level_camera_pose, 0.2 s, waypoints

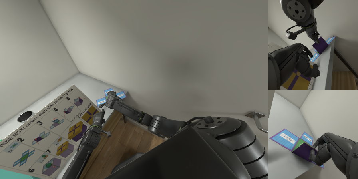R -185 597 423, -8 97 22, -29 -24 93, 0, tips 14 32 91, 16 42 92, 5 37 53, -9 35 47, -18 35 43. L -210 600 273, -4 88 47, 7 47 -88, 15, tips 14 -20 90, 14 -59 91, 5 -37 62, -8 -33 56, -18 -33 50. Base. Head -26 49. Camera 666, 0 75 66, 100 0 0
R454649356492597522471476593000t500500500i500500500m500500500r500500500l500500500 L447650318496588547507547412015t500500500i500500500m500500500r500500500l500500500 B500500500 E500500

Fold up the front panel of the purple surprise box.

Rt501506497i501493496m500500501
